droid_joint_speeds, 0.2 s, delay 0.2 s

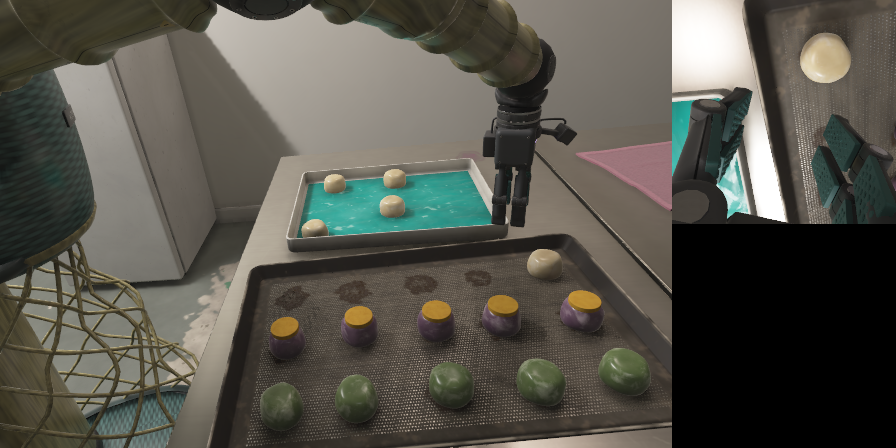R joints 105 39 52 79 108 65 -105, 876 -329 108, 1 0 -100, -68 -73 0, 64. Torso joints 690. Base. Camera 407 -894 496, 23 84 -49, 94 -32 -11

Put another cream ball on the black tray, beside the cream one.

[0.05, -0.15, 0.01, 0.31, -0.07, -0.07, 0.44, 0.43, 0.000, 0.000, 0.000, 0.00]
